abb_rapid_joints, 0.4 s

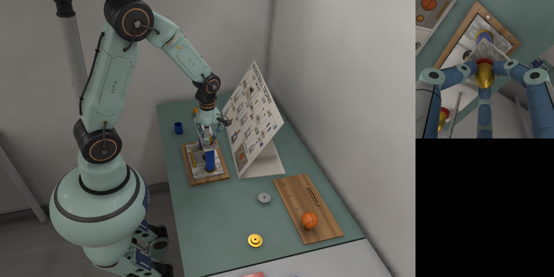R joints -18 15 126 -4 33 -168, 348 118 201, -1 0 -100, -99 -16 1, 24, tips 0 -19 147, 17 10 147, -18 10 146. Torso joints 291. Base. Camera 173 -779 1010, 14 73 -66, 97 -22 -4
MoveAbsJ [-18.2,14.6,126.4,-3.9,32.8,-167.7], vmax, fine, tool0;
g_MoveTo 23.7;
Set_thumb [0.0,-19.3,147.3];
Set_index [17.1,10.2,146.7];
Set_middle [-17.6,10.0,146.5];
Set_torso [291.2];
Set_base [0.0,0.0,0.0];

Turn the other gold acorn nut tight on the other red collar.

MoveAbsJ [-18.2,14.7,126.5,-3.8,32.7,-157.7], vmax, fine, tool0;
g_MoveTo 5.8;
Set_thumb [0.0,-9.2,142.1];
Set_index [5.0,3.0,140.5];
Set_middle [-5.4,2.9,140.3];
Set_base [0.0,0.1,0.0];
